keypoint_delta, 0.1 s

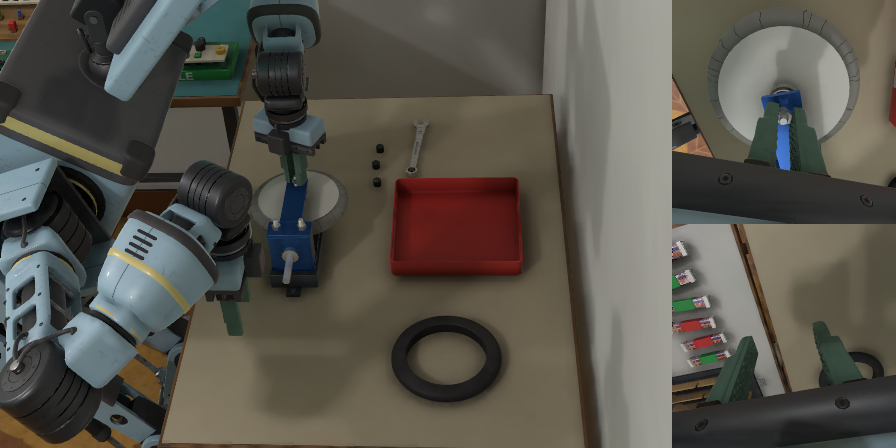R -226 1086 1064, -1 100 0, 9 0 100, 52. L -171 1192 1479, 0 100 0, 88 0 -48, 12. Base. Camera 1322, -6 66 75, 100 9 0

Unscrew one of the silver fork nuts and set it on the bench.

R500500500 L500499500491500508509500492 B500500500
